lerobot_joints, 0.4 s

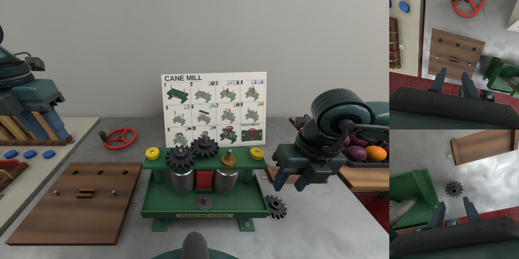R joints 100 65 -92 134 -82 92 -111, 324 -230 98, 0 0 -100, -1 -100 0, 43. L joints 125 69 -102 110 109 -105 43, 383 330 212, 0 0 -100, 1 -100 0, 37. Torso joints 292. Base. Head 0 38. Camera 116 0 433, 79 0 -61, 0 -100 0
{"right_j1.pos": 99.8, "right_j2.pos": 64.9, "right_j3.pos": -92.0, "right_j4.pos": 133.6, "right_j5.pos": -82.1, "right_j6.pos": 92.2, "right_j7.pos": -110.9, "right_grip.pos": 39, "left_j1.pos": 124.6, "left_j2.pos": 69.1, "left_j3.pos": -102.0, "left_j4.pos": 110.4, "left_j5.pos": 109.2, "left_j6.pos": -104.8, "left_j7.pos": 43.0, "left_grip.pos": 34, "t1.pos": 292.2, "forward.pos": 0.0, "left.pos": 0.0, "turn_left.pos": 0.0, "pan.pos": 0.1, "tilt.pos": 37.8}

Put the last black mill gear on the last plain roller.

{"right_j1.pos": 93.3, "right_j2.pos": 65.1, "right_j3.pos": -99.0, "right_j4.pos": 134.3, "right_j5.pos": -93.6, "right_j6.pos": 84.6, "right_j7.pos": -110.9, "right_grip.pos": 39, "left_j1.pos": 124.5, "left_j2.pos": 69.1, "left_j3.pos": -102.1, "left_j4.pos": 110.5, "left_j5.pos": 109.1, "left_j6.pos": -104.7, "left_j7.pos": 43.0, "left_grip.pos": 34, "t1.pos": 293.2, "forward.pos": 0.0, "left.pos": 0.0, "turn_left.pos": 0.0, "pan.pos": 0.0, "tilt.pos": 37.8}
